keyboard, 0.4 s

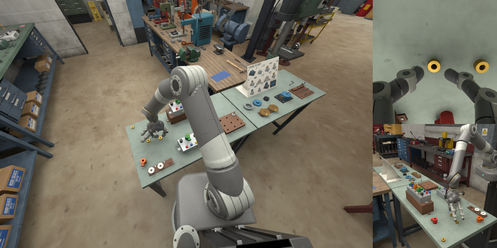R -207 818 491, 1 100 0, -98 1 -21, 33, tips 0 -30 176, 30 124 157, 0 26 177, -30 124 157. Base. Camera 867, 0 81 59, 100 0 0

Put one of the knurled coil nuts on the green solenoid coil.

> f25 z4 thumb 0 1 -1 middle 0 -1 0
